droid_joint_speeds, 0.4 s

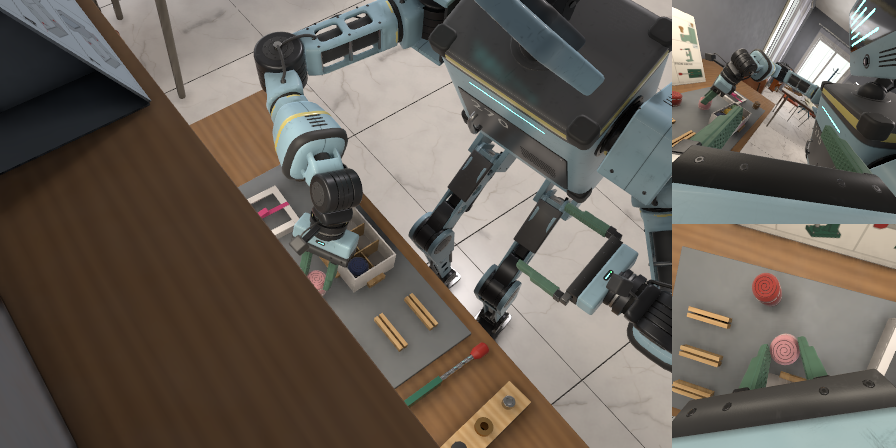R joints 112 27 -88 98 -112 77 53, 577 -76 75, 33 11 -94, 32 -95 0, 39. L joints 47 40 18 128 -50 82 -12, 354 220 310, -1 -100 -7, -94 -1 34, 110. Torso joints 379. Camera 1011 357 1232, -40 -36 -84, -70 71 3

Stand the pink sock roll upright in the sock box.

[0.19, -0.02, 0.07, 0.45, 0.12, 0.34, 0.61, 0.99, 0.00, 0.00, 0.00, 0.00, 0.00, 0.00, 0.00, 0.00, 0.001]
